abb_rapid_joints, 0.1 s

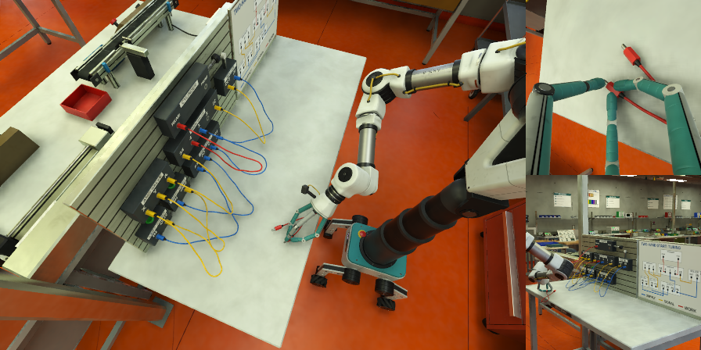R joints 52 18 -104 106 7 -49 -118, 465 232 15, 42 58 -70, -41 -57 -72, 13, tips 0 -20 200, 9 2 196, -9 2 196. Torso joints 476. Base. Camera 492 507 899, 14 -47 -87, -95 -31 2
MoveAbsJ [52.5,18.3,-104.4,106.4,6.7,-49.4,-117.8], vmax, fine, tool0;
g_MoveTo 12.9;
Set_thumb [0.0,-20.4,199.9];
Set_index [9.1,2.0,196.4];
Set_middle [-8.5,2.3,196.3];
Set_torso [475.6];
Set_base [0.0,0.0,0.0];

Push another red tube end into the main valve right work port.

MoveAbsJ [52.2,18.3,-104.3,106.1,6.4,-49.0,-117.7], vmax, fine, tool0;
g_MoveTo 0.0;
Set_index [-1.7,1.7,193.0];
Set_middle [2.3,1.3,193.2];
Set_base [0.0,-0.1,0.0];
